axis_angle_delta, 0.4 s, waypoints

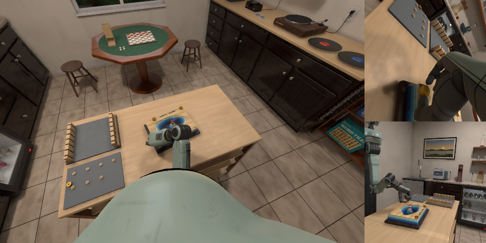R 496 69 63, 35 0 -94, 12 99 4, 17, tips 22 31 129, 23 82 130, 8 52 88, -13 48 79. Base. Camera 103 -11 796, 59 -9 -80, -15 -99 0

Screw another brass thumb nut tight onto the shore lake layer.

position: 0.1 0.1 -0.1; rotation: -0.03 -0.10 0.99 7.4; gripper: 1.7; thumb: 0.0 0.0 0.0; index: 0.0 0.0 0.0; middle: 0.0 0.0 0.1; ring: 0.0 0.0 0.1
base: 0.0 0.0 0.0
